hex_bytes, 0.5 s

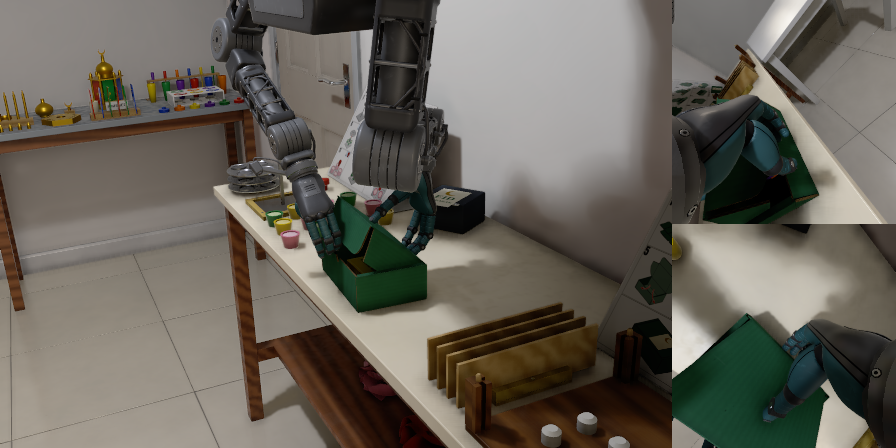R 84 528 1354, -62 69 -36, 60 72 35, 92, tips 13 -10 123, 22 96 126, 4 98 126, -12 100 122. L -62 543 1345, 17 98 12, -30 -7 95, 36, tips 15 -21 124, 21 -72 126, 4 -72 125, -12 -72 122. Base. Camera 1427, -2 35 94, 100 5 0

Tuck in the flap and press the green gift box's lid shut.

8047FE8067E680580235781F83A8157F08127FB8018147FD8008008007D48037E38148888059F2800800800800800800800800800800800800800800800
